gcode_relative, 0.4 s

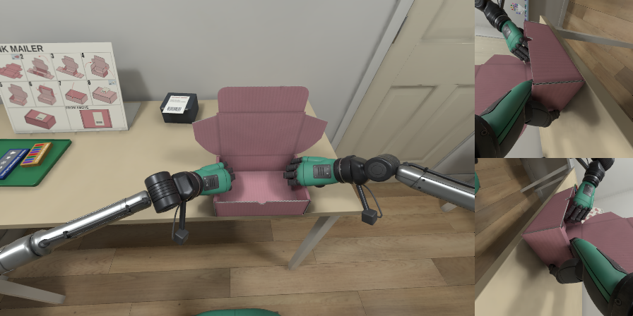R 481 -201 802, 51 2 -86, 4 100 4, 4, tips 16 49 121, 21 67 124, 4 69 124, -13 69 122, -28 70 109. L 486 43 802, 67 8 -74, -12 99 0, 4, tips 14 -42 123, 22 -59 125, 4 -63 124, -12 -64 121, -28 -63 110. Base. Head -2 41. Camera 138 -3 1290, 67 -2 -74, -3 -100 0

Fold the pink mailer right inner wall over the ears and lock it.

T1 G91 G1 X0.5 Y2.6 Z-1.7 A0.6 B-9.0 C-0.8 S0.5
T1 M100 (thumb) -2.2 -0.7 0.7
T1 M100 (index) 0.3 -1.1 -0.4
T1 M100 (little) 1.0 0.6 0.2
T2 G91 G1 X0.0 Y0.0 Z0.0 A0.0 B0.0 C0.0 S0.0
